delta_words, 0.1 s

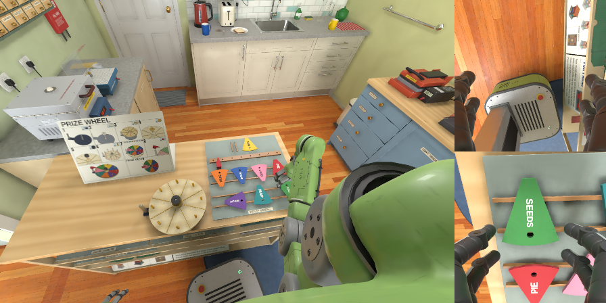R 297 711 386, 0 100 0, -99 0 -16, 81, tips 19 -49 147, 18 49 147, -18 48 147, -18 -48 147. L -414 927 -84, 0 100 0, -4 0 100, 126, tips 18 74 147, 18 -74 147, -18 -74 147, -18 74 147. Base. Head -20 52. Camera 1612, 2 79 62, 100 -2 0

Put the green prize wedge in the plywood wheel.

R down 19 tipaway 0t500500500i500500500m500500500r500500500 L right 0 tipaway 0
